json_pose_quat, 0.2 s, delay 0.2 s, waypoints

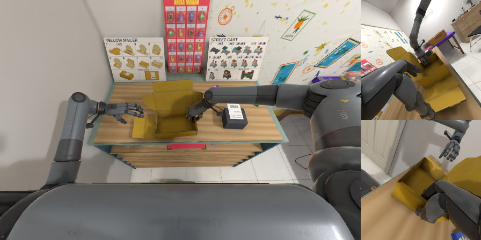R 510 -84 46, 0 -2 -100, -10 99 -2, 3, tips 16 37 122, 24 57 124, 6 57 123, -14 57 120. L 477 263 119, 9 -39 -91, -20 89 -40, 96, tips 17 10 122, 29 -105 124, 6 -106 125, -18 -106 121. Base. Head 0 58. Camera 119 1 675, 53 0 -85, 0 -100 0
{"right": {"position": [0.510, -0.084, 0.046], "rotation": [0.000, 0.052, -0.999, 0.008], "gripper": 0.003, "thumb": [0.016, 0.037, 0.122], "index": [0.024, 0.057, 0.124], "middle": [0.006, 0.057, 0.123], "ring": [-0.014, 0.057, 0.120]}, "left": {"position": [0.477, 0.263, 0.119], "rotation": [0.022, -0.109, 0.972, -0.205], "gripper": 0.096, "thumb": [0.017, 0.010, 0.122], "index": [0.029, -0.105, 0.124], "middle": [0.006, -0.106, 0.125], "ring": [-0.018, -0.106, 0.121]}, "base": [0.000, 0.000, 0.000], "head": [0.001, 1.013]}

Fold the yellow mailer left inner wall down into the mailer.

{"right": {"position": [0.509, -0.086, 0.042], "rotation": [0.001, 0.050, -0.999, 0.010], "gripper": 0.000, "thumb": [0.022, 0.066, 0.109], "index": [0.023, 0.041, 0.116], "middle": [0.006, 0.047, 0.118], "ring": [-0.014, 0.053, 0.118]}, "left": {"position": [0.460, 0.258, 0.066], "rotation": [0.020, -0.097, 0.973, -0.207], "gripper": 0.075, "thumb": [0.017, -0.005, 0.124], "index": [0.028, -0.097, 0.125], "middle": [0.006, -0.097, 0.125], "ring": [-0.017, -0.094, 0.121]}, "head": [0.005, 1.011]}
